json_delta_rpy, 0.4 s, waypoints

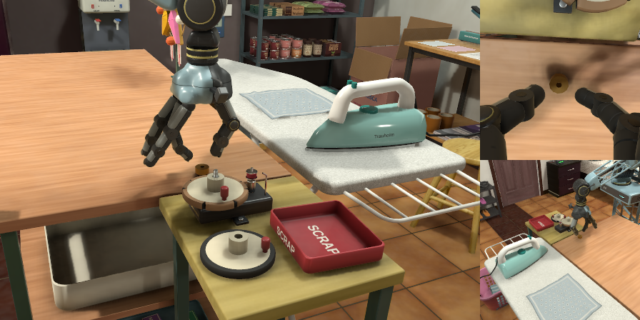R 635 311 58, 0 0 -100, -98 -18 0, 37, tips 0 -31 175, 30 113 167, 0 29 178, -30 105 171. Camera 497 -562 432, 22 88 -41, 97 -23 4

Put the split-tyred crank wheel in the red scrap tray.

{"arm": {"position": {"x": -2.9, "y": -38.8, "z": 64.0}, "rotation": {"roll": -9.9, "pitch": -1.0, "yaw": 15.8}, "grip": 0.28, "thumb": {"thumb_x": 0.0, "thumb_y": -2.8, "thumb_z": -0.1}, "index": {"index_x": 0.0, "index_y": 6.0, "index_z": -4.7}, "middle": {"middle_x": 0.0, "middle_y": 2.7, "middle_z": 0.0}, "ring": {"ring_x": 0.0, "ring_y": 18.4, "ring_z": -13.4}}}
